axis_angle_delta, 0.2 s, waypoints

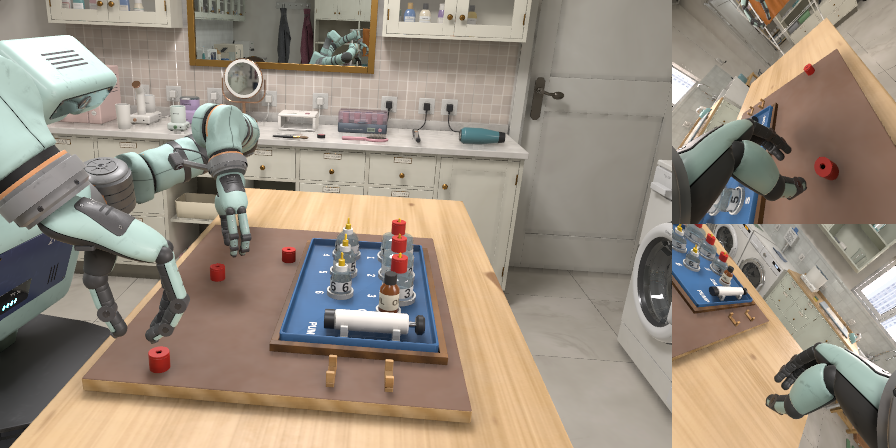R 523 -332 187, 0 0 -100, 97 25 0, 17, tips 12 25 104, 18 54 105, 3 54 105. L 441 109 82, 1 0 -100, -61 79 0, 35, tips 13 -16 104, 18 -63 106, 3 -63 105. Base. Camera 751 -708 425, -16 93 -33, 98 18 4

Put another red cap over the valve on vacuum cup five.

right position: 0.0 0.0 0.0; thumb: 0.0 0.0 0.0; index: 0.0 0.0 0.0; middle: 0.0 0.0 0.0
left position: -2.2 -0.7 -1.7; rotation: -0.01 0.12 -0.99 4.0; gripper: 3.5; thumb: 0.0 0.0 0.0; index: 0.0 0.0 0.0; middle: 0.1 0.0 0.0
base: 0.0 0.0 0.0
